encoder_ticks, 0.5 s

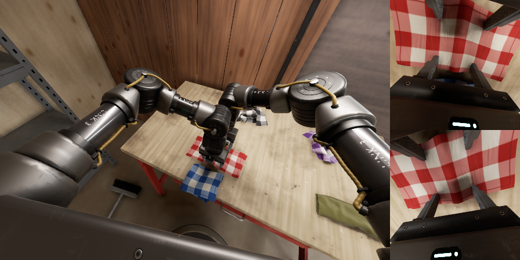R joints 90 -3 -123 66 -60 22 0, 546 -33 836, -15 4 -99, 30 95 0, 80. L joints 84 -1 -109 97 -70 -17 168, 458 -6 835, 15 -5 -99, -32 -95 0, 75. Torso joints 756. Base. Camera 124 14 1447, 63 12 -77, 18 -98 0
3073,2009,650,2795,1369,2296,2048,80,3006,2039,810,3148,1247,1859,3963,75,756,0,0,2048

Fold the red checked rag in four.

3070,2004,647,2783,1367,2305,2042,70,3005,2038,807,3145,1248,1854,3962,70,755,0,0,2048
